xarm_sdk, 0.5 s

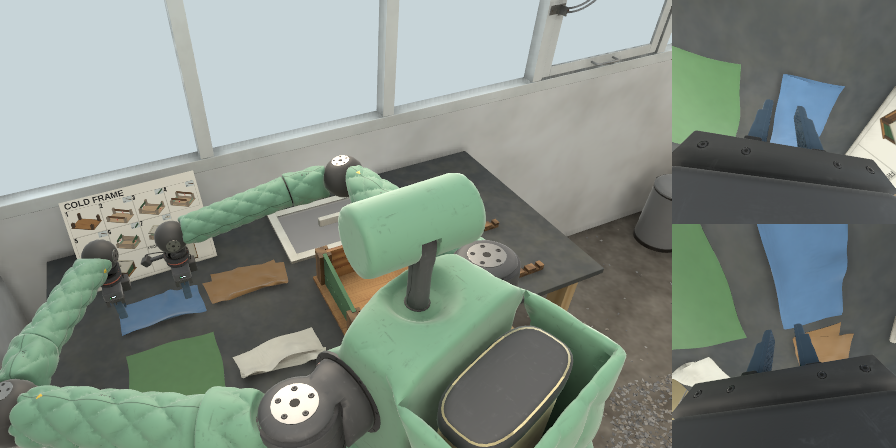R 825 109 102, 0 0 -100, 94 -34 0, 29. L 887 282 101, 0 0 -100, 94 -33 0, 31. Base. Camera -295 489 1235, 58 -51 -63, -67 -74 -3
right.set_servo_cartesian([825.5, 109.0, 102.0, 179.9, 0.0, 70.4])
right.set_gripper_position(222)
left.set_servo_cartesian([886.8, 282.3, 100.8, -180.0, 0.1, 70.7])
left.set_gripper_position(240)
base.move(0.0, 0.0, 0.0)

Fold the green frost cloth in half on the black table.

right.set_servo_cartesian([806.6, 115.4, 101.3, 179.9, 0.0, 70.4])
right.set_gripper_position(261)
left.set_servo_cartesian([868.5, 287.4, 100.3, -179.9, 0.1, 70.2])
left.set_gripper_position(263)
